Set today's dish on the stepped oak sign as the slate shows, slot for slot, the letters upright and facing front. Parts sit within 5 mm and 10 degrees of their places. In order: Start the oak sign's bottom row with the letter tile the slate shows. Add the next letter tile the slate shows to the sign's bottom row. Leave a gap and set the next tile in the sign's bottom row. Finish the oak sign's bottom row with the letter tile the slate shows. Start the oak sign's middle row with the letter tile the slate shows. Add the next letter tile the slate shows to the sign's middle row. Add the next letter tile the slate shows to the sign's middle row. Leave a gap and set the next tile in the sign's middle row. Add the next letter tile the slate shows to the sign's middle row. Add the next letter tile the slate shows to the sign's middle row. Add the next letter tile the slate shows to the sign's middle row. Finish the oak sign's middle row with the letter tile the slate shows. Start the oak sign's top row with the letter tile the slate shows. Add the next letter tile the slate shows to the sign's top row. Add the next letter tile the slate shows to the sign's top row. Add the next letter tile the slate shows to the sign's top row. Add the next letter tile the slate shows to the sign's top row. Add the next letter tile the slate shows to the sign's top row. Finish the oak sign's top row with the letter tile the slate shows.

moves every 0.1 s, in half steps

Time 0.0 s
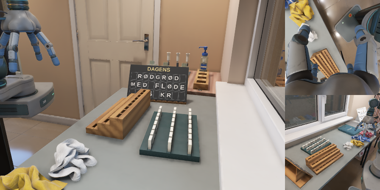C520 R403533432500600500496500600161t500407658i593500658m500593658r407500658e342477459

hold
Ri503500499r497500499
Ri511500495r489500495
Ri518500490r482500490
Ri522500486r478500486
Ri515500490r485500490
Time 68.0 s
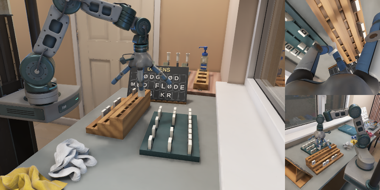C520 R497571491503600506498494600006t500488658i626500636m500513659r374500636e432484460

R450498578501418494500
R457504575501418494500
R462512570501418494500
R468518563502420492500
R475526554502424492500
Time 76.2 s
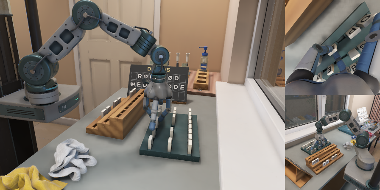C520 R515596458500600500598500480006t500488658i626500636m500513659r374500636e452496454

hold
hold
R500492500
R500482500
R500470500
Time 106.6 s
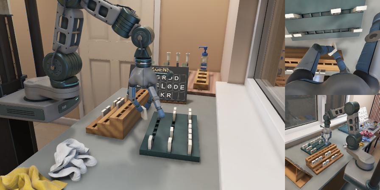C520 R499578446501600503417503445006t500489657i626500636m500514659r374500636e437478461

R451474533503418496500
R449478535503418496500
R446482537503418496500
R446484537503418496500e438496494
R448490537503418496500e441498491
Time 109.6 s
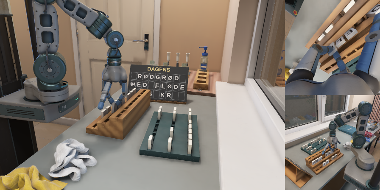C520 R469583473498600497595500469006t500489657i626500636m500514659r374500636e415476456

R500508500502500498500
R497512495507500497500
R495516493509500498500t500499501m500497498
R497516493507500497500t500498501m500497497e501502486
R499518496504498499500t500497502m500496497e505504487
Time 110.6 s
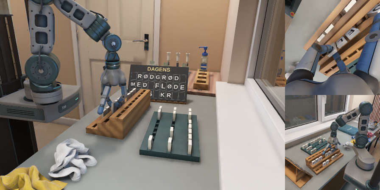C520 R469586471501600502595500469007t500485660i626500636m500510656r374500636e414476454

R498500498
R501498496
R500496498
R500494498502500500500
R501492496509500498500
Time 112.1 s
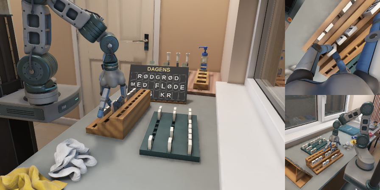C520 R469584469501599515595504470007t500484660i626500636m500509656r374500636e411477450

R506506503497498514500
R502510500
R497508495
hold
R498502498498500500500
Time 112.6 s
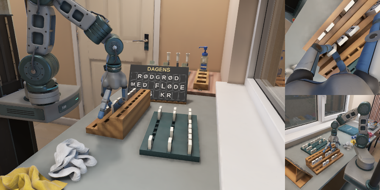C520 R469586469497599514595507470007t500484660i626500636m500509656r374500636e416477451

R500504502496500501500
R503510507491500502500
R503512507487500504500
R502508509487500506500
R503502507487500504500
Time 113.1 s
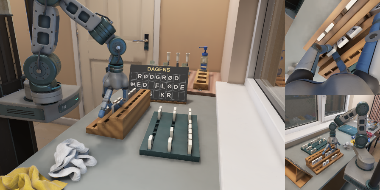C520 R470588470493600505595508469007t500484660i626500636m500509656r374500636e420477454

hold
R500500502t500506496m500504502
Rt500511494m500506504
Rt500514491m500507504
Rt500511494m500504503
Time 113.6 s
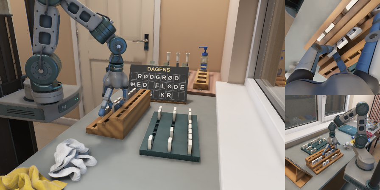C520 R470588471494600503595507470006t500487658i626500636m500511658r374500636e420477455

Rt500502499m500501500
R500502500t500497502m500500499
R500494500t500495501m500502499
R500484498t500494500m500505500
R503470494t500496499i499500501m500507500r501500501
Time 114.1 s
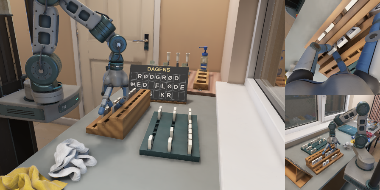C520 R470586470494600503595507470015t500480659i626500636m500514657r374500636e419477455

R512462488t500499499i498500502m500505501
R533464478500498500500t500501499r502500502
R555476468
R575488459498496500500
R591496452498496498500t500501500
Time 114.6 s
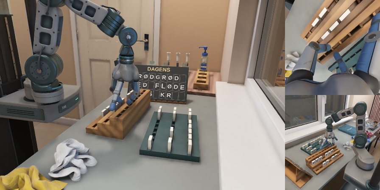C520 R483579463494600502596507472019t500481658i624500638m500518658r376500638e423478454

R602504446499496496500
R611512442499496496500
R615516441499494496500
R618520439497494495500
R617524441497496495500
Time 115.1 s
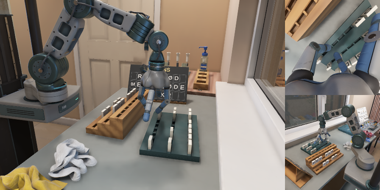C520 R513582447496600502597505476018t500481658i624500638m500518658r376500638e447487452

R615526443497496495500
R610526446497496493500
R601526450497496493500
R586524457499496496500
R570522466499496496500
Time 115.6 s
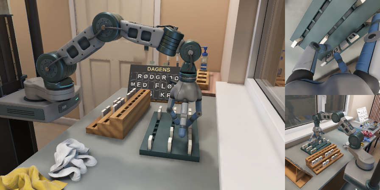C520 R539589434498600501598502480018t500481658i624500638m500518658r376500638e470506449

R547516478
R525512488
R511506496
hold
hold
hold
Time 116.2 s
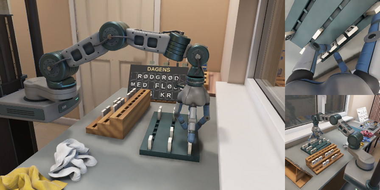C520 R544591432499600500598501480018t500481658i624500638m500518658r376500638e476513448

R500510502
R500518502498500500500
R500522502
R500520502
hold
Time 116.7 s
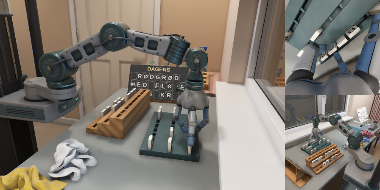C520 R544595432500600499598500480018t500481658i624500638m500518658r376500638e476514449

R500504500
hold
hold
Rt500507500i502500498m500494500r498500498
hold
hold
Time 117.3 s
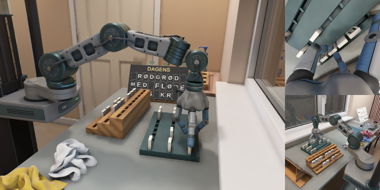C520 R544596432500600499598500480009t500486658i626500636m500515658r375500637e476514449

Rm500497499
Rt500503499m500495499
Rt500505497m500492498
Rt500506497m500492498
Rt500506496m500490496
Rt500507496m500490495
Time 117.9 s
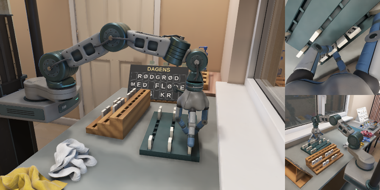C520 R544596432500600499598500480006t500487658i626500636m500513659r374500636e476514449

Rt500508495m500491495
hold
hold
R500490500
R500480500e493498497
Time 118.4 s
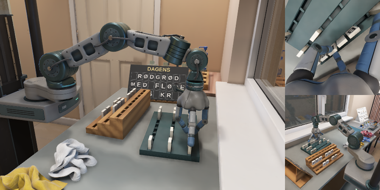C520 R544595432500600499598500480006t500488657i626500636m500513659r374500636e476514449

R498470500
R494466501
R476462508
R455460512
R441460511
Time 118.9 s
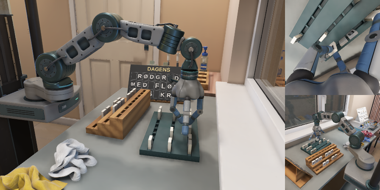C520 R538585433500600499598500480006t500489657i626500636m500513659r374500636e470506448

R438462515502502500500
R437466519
R435468520502500500500
R433470520504502501500
R431474521
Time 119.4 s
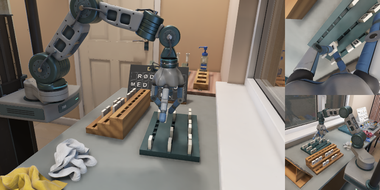C520 R520576438501600501598499478006t500489657i626500636m500513659r374500636e453491448

R430478523504502501500
R428478525
R428480525502502500500
R428484525504504501500
R430488525
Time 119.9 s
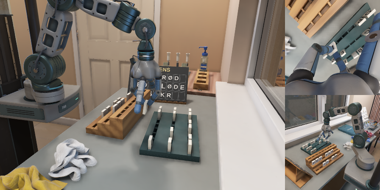C520 R501572445502600503597499476006t500489657i626500636m500513659r374500636e435481449

R430490525504502501500
R432492526504502501500
R434492526504502501500e434490495
R436496524504504501500
R439500523504504501500
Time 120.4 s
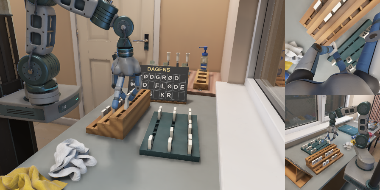C520 R483570451503600506596499474006t500489657i626500636m500513659r374500636e417477449

R445504522504502499500
R449508521504502499500
R452510519506504501500
R460514519
R466520516504502501500
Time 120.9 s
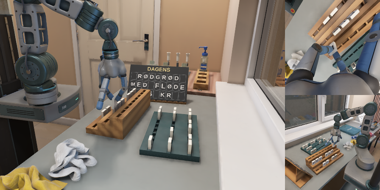C520 R470573457503600509596499472006t500489657i626500636m500513659r374500636e404476449

R473524513
R480526510504502501500
R486528510
R490526508502502498500
R495522507502502498500
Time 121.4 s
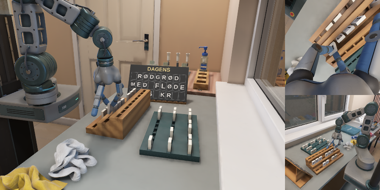C520 R466580460504599511595500470006t500489657i626500636m500513659r374500636e403476449

R499516504
R500510502
R500504500
hold
hold
R500502502497502493500
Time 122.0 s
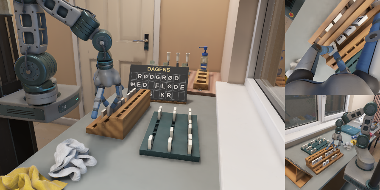C520 R466582460504599512595500469006t500489657i626500636m500513659r374500636e404476449

R498504502494502487500
R496504501493502484500
R498502502492502486500
R500506500496502491500e488498490
R500510500
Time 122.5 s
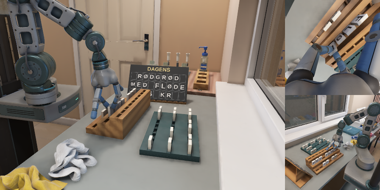C520 R466583460516599506594487468006t500489657i626500636m500513659r374500636e398476448

R497508495
R499504496
R498502498498500500500
R500504500496500501500
R503508507491500504500
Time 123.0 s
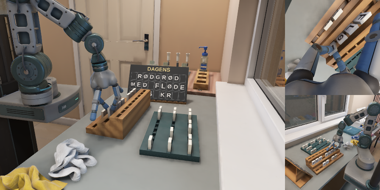C520 R466585459516599505594487468006t500489657i626500636m500513659r374500636e399476448

R502512511487500506500
R502510511485500503500
R503508507487500502500
hold
R502502502498500502500
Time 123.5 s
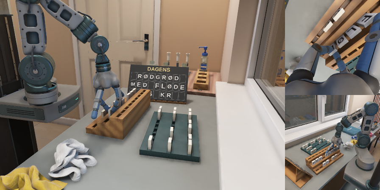C520 R466587461513599495594486469006t500489657i626500636m500513659r374500636e404476450

R500500502
hold
Rt500500501m500499499
hold
R498498502t500499500m500501500
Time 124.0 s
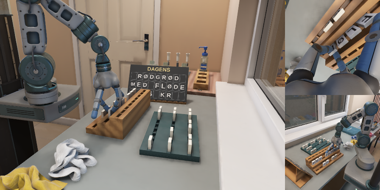C520 R466587461512599495594487469008t500488657i626500636m500514659r374500636e405476450

R498492502t500497499m500502500
R498482500t500495499m500504500
R505470495502498502500t500494500i499500501m500505499r501500501
R516462491501496504500t500497501i498500502m500503499
R536468482501496504500m500501499r502500502
